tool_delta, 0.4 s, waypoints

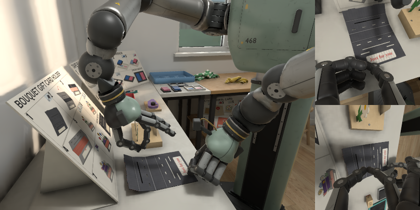R -50 273 421, 37 93 10, 90 -38 23, 0, tips 0 -10 144, 23 91 138, 0 4 146, -23 91 138. L 92 336 393, -58 81 7, 12 0 99, 0, tips 0 -1 144, 23 -11 108, 0 -12 108, -23 -11 108. Base. Camera 355, 0 35 94, 100 1 0

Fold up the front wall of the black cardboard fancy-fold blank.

R499500500501500500500t500503499i500501500m500496498r500501500 L482505488500501500500t500501501i500500500m500499501r500500500 B500500500
